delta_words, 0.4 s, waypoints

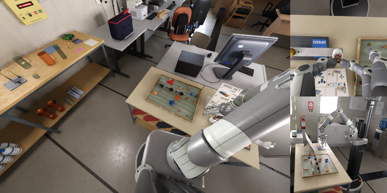R 590 767 288, -9 99 -7, -85 -4 52, 7, tips 0 -18 157, 30 94 177, 0 13 160, -30 95 176. Base. Camera 924, 0 85 53, 100 0 0

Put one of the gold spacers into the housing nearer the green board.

R down 9 tipaway 0 close 7t500503498i500501499m500496498r500501499 B500500500
